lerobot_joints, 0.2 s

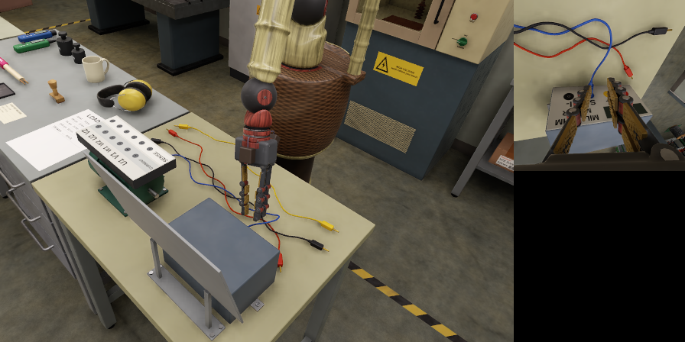R joints -25 26 31 95 57 9 -39, 603 307 100, 29 28 -91, -19 95 23, 30. Torso joints 334. Camera 1095 699 757, -60 -47 -65, -67 74 7
{"j1.pos": -25.0, "j2.pos": 26.1, "j3.pos": 31.3, "j4.pos": 94.8, "j5.pos": 57.2, "j6.pos": 8.9, "j7.pos": -39.3, "grip.pos": 23, "t1.pos": 334.4}

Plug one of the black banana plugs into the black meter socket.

{"j1.pos": -26.9, "j2.pos": 27.1, "j3.pos": 29.4, "j4.pos": 94.8, "j5.pos": 48.7, "j6.pos": 12.3, "j7.pos": -45.1, "grip.pos": 23, "t1.pos": 334.4}
